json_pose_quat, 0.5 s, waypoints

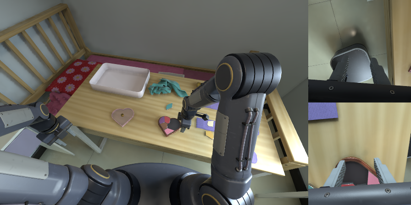R 400 -157 62, 0 0 -100, -98 20 0, 56. L 263 419 161, 0 0 -100, 89 -46 0, 43. Base. Camera 47 4 749, 60 2 -80, 3 -100 0
{"right": {"position": [0.400, -0.157, 0.062], "rotation": [0.000, -0.634, 0.773, 0.002], "gripper": 0.056}, "left": {"position": [0.263, 0.419, 0.161], "rotation": [0.001, 0.854, 0.520, -0.001], "gripper": 0.043}, "base": [0.000, 0.000, 0.000]}

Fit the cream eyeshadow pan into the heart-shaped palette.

{"right": {"position": [0.445, -0.343, 0.045], "rotation": [-0.002, -0.728, 0.686, -0.001]}, "left": {"position": [0.262, 0.418, 0.162]}}
